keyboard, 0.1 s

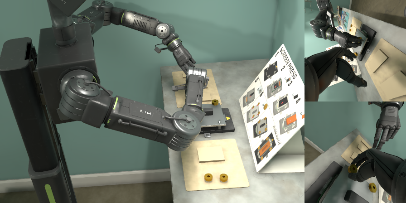R 91 921 1249, 1 100 0, -4 0 100, 21, tips 12 21 105, 20 55 106, 5 55 105, -8 36 47, -18 35 43. L 106 866 1386, 57 82 6, -11 0 99, 72, tips 13 3 105, 20 -81 106, 5 -82 105, -8 -34 56, -18 -33 50. Base. Camera 992, -4 59 81, 100 7 0

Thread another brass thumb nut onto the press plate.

R> f1 e2 x15 L> x1
